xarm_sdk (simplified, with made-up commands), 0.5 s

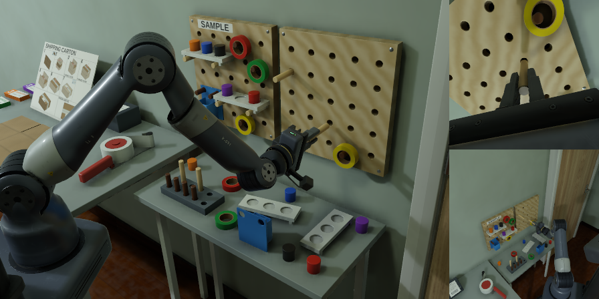R 402 -574 260, 85 -52 0, 12 21 -97, 15. Camera -618 -588 793, 85 20 -48, 19 -98 -8
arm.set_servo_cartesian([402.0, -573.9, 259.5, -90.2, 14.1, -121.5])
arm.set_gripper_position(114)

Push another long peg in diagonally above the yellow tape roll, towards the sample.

arm.set_servo_cartesian([403.8, -573.2, 259.6, -90.2, 14.1, -121.6])
arm.set_gripper_position(0)
